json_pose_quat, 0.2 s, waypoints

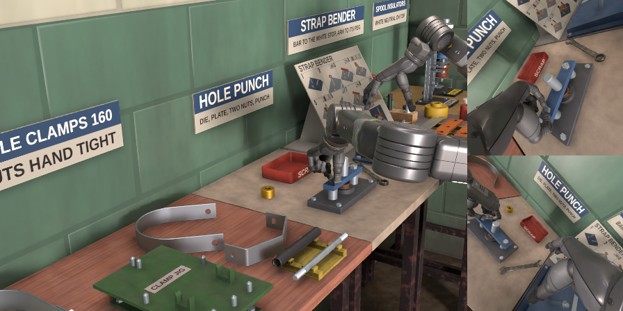R 451 -224 206, 0 0 -100, 100 0 0, 96, tips 15 -12 123, 21 106 124, 4 106 125, -13 107 122, -28 104 102. L 555 8 58, 0 0 -100, -61 79 0, 4, tips 18 -32 106, 19 -59 107, 6 -43 69, -10 -40 61, -21 -40 55. Base. Camera 247 1334 606, 37 -87 -33, -92 -38 -4
{"right": {"position": [0.451, -0.224, 0.206], "rotation": [0.001, -0.707, -0.707, 0.000], "gripper": 0.096, "thumb": [0.015, -0.012, 0.123], "index": [0.021, 0.106, 0.124], "middle": [0.004, 0.106, 0.125], "ring": [-0.013, 0.107, 0.122], "little": [-0.028, 0.104, 0.102]}, "left": {"position": [0.555, 0.008, 0.058], "rotation": [0.001, 0.321, -0.947, 0.000], "gripper": 0.004, "thumb": [0.018, -0.032, 0.106], "index": [0.019, -0.059, 0.107], "middle": [0.006, -0.043, 0.069], "ring": [-0.010, -0.040, 0.061], "little": [-0.021, -0.040, 0.055]}, "base": [0.000, 0.000, 0.000]}

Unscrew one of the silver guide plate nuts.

{"right": {"position": [0.452, -0.224, 0.205]}, "left": {"position": [0.554, 0.009, 0.057], "rotation": [0.001, 0.484, -0.875, 0.000], "gripper": 0.000, "thumb": [0.019, -0.042, 0.102], "index": [0.020, -0.049, 0.103], "middle": [0.006, -0.043, 0.066], "ring": [-0.010, -0.040, 0.059], "little": [-0.021, -0.040, 0.053]}}
